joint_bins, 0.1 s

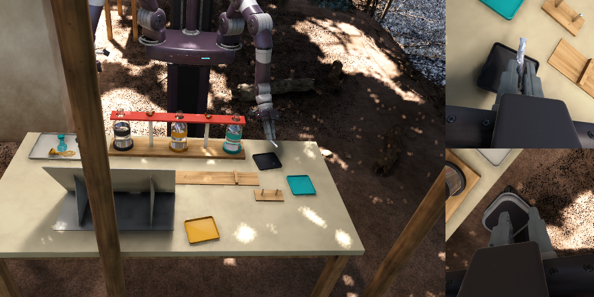R joints 43 20 32 100 0 28 -7, 324 -435 243, 0 0 -100, -59 -81 0, 24. L joints 23 31 67 69 -9 -31 15, 512 362 129, 67 20 -72, 42 -89 15, 11. Torso joints 785. Base. Camera 1772 -53 1071, -77 13 -62, 8 99 10

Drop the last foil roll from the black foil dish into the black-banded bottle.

128 128 128 128 128 128 128 65 121 114 127 140 130 132 145 21 128 128 128 128
